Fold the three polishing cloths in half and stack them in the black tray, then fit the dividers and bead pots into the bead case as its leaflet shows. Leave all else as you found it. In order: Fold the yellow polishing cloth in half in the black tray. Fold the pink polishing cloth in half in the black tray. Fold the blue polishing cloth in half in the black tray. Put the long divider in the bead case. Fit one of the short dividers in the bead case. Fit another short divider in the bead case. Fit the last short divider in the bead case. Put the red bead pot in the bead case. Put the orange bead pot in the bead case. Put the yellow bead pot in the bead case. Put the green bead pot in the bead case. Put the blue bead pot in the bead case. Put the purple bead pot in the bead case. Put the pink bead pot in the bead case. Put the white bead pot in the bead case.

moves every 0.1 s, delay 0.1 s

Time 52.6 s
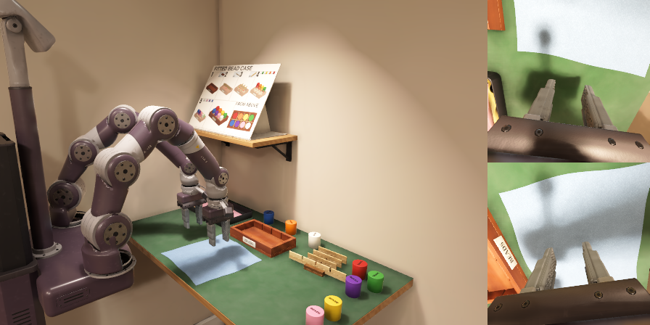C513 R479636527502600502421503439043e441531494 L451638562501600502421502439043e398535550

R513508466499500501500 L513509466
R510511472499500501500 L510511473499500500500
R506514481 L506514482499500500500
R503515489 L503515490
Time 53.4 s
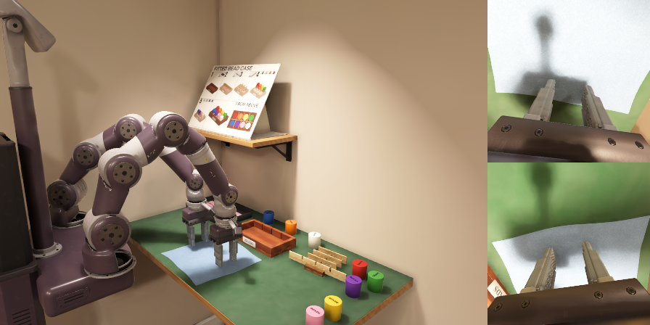C513 R485645512500600500421500439043e448534490 L457648547500600500421500439043e406542543

hold
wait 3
R499499502 L498499501
L498499502
hold
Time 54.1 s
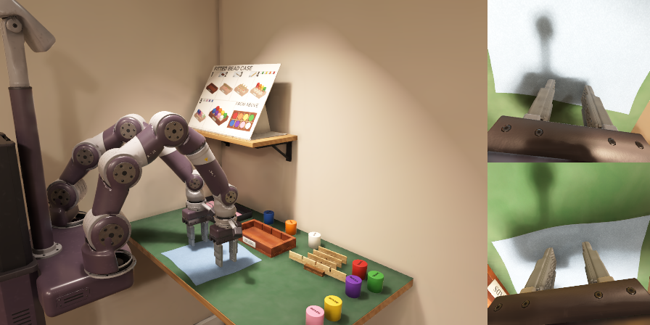C513 R485645512500600500421500439043e448534490 L457648547500600500421500439043e406542543

hold
hold
R498504499 L499504500
R498508499 L499508500
R498509499 L499509500
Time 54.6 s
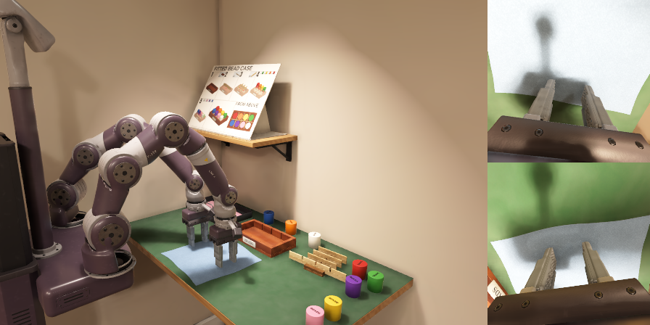C513 R485647512500600500421500439043e449535490 L457649548500600500421500439043e406542543

R498507500 L499507500
R498505500 L499505500
R499503500 L499503500
R499501500500500500497
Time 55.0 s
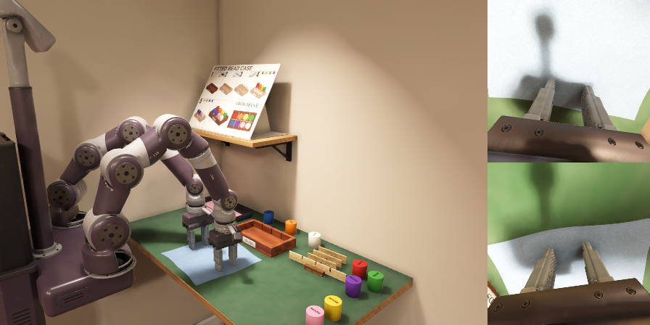C513 R485650512500600500421500439043e450536491 L457652548500600500421500439043e408544543

R499501500500500500496 L499501500500500500497
hold
R499500500500500500503
hold
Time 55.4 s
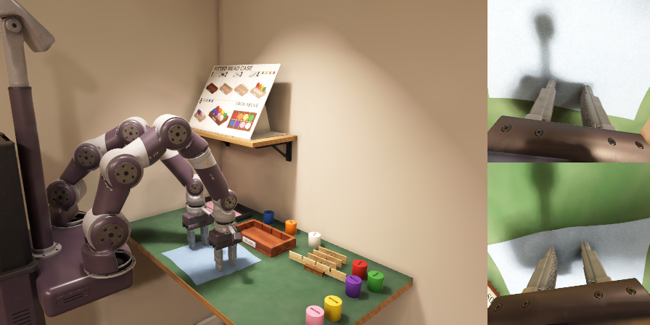C513 R485650512500600501421501439040e450537491 L457652547500600500421500439040e408544543

hold
hold
R499501499500500500493 L500501500500500500496
hold
hold
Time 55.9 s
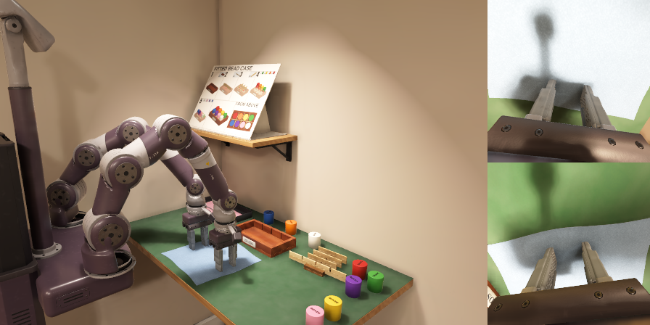C513 R485650512500600501421501439036e450537491 L457652547499600500421500439037e408545543

hold
R499500500500500500496 L499501500500500499494
hold
hold
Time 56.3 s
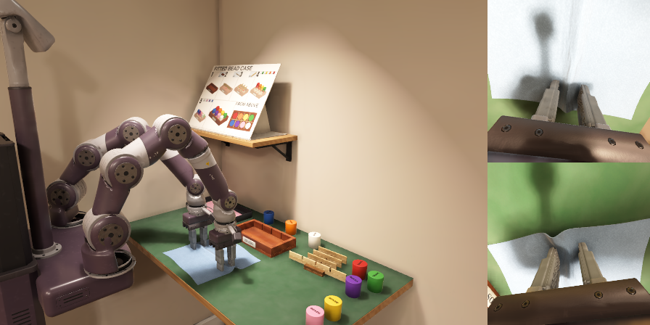C513 R485650512500600501421501439032e450537491 L457652547500600500421500439031e408545543

hold
R498501500500500500495 L499501500500500500496
hold
hold
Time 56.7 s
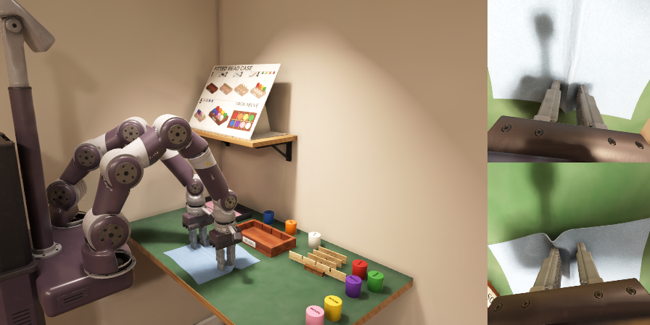C513 R485650512501600501421501439027e450537491 L457652547500600500421500439027e408544543

hold
R499500500500500501495 L500501500500500500494
hold
hold
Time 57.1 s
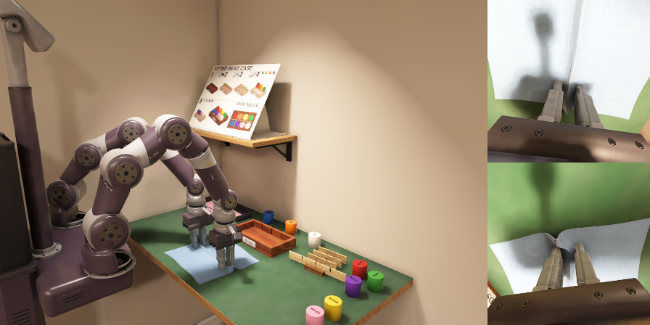C513 R485650512500600500421500439022e450537491 L457652547499600500421500439022e408545543

hold
R499501500500500500497 L499501500500500499497
L499501500500500499508
hold
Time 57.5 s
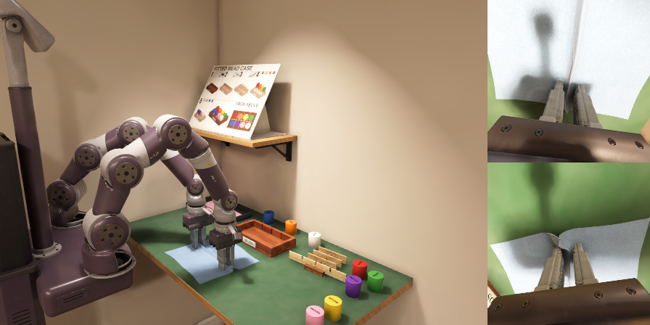C513 R485650512500600500421500439020e451537491 L457652547500600500421500439019e408545543

hold
R498501499500500500497 L499501500500500500497
hold
hold
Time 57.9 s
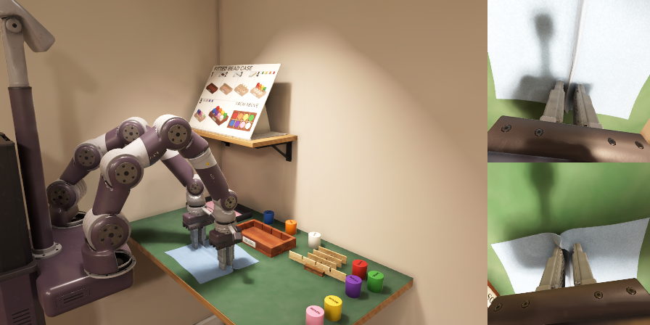C513 R485650512500600501421501439017e450537491 L457652547500600500421500439017e408544543

hold
R498500499499500500496 L499500500500500500496
hold
R499499500500500500497 L499499500500500500497
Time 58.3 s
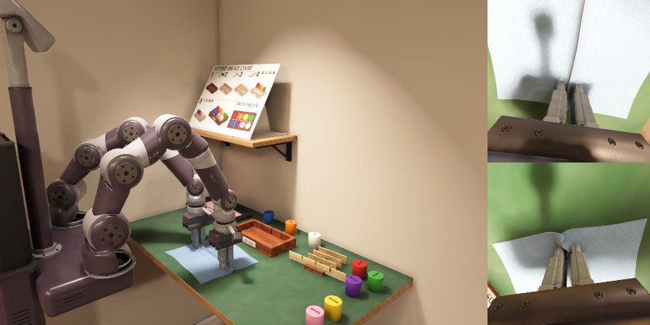C513 R485650512500600500421500439013e450537491 L457652547500600500421500439013e408544543

hold
R499498500500500500497 L499499500500500499497
hold
hold
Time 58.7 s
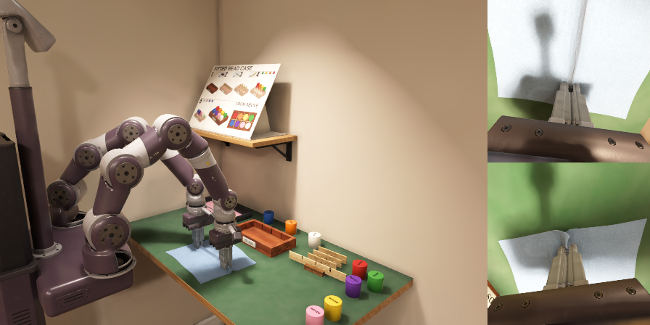C513 R485649512500600500421500439005e450536491 L457652547500600500421500439004e408544543

L499499500
R499499500500500500495 L499499500500500500495
hold
hold
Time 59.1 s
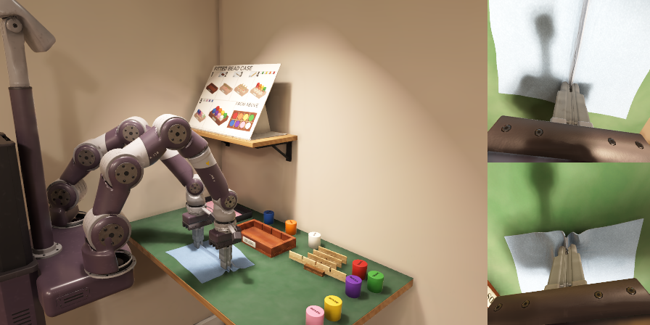C513 R485649512500600500421500439002e450536491 L457652547500600500421500439002e408544543

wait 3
R499501500500500500510
R499502500500500500509
hold
R500501500500500500507
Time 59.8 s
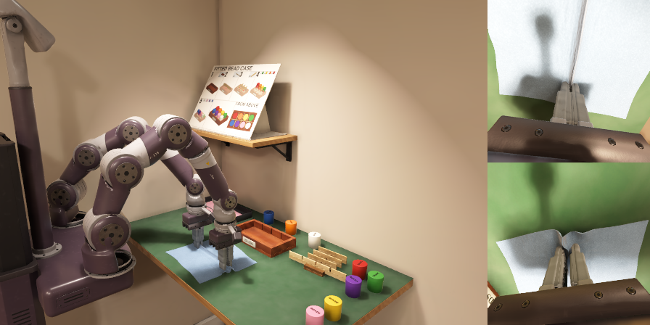C513 R485650512500600500421500439012e450537491 L457652547500600500421500439002e408544543

R500501501
R500501501500500500508
R500501501
R501501501500500500507
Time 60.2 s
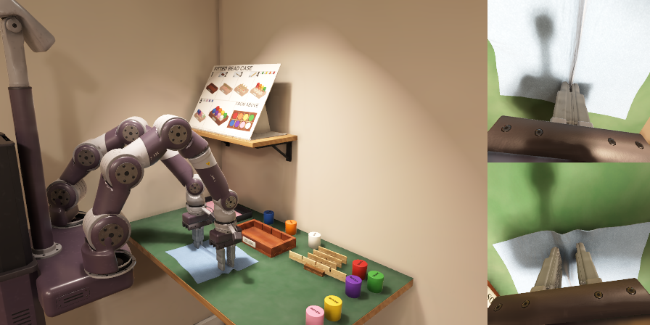C513 R485650513500600500421500439026e451537491 L457652547500600500421500439002e408544543

hold
R501501501500500500508
hold
R501501501500500500508
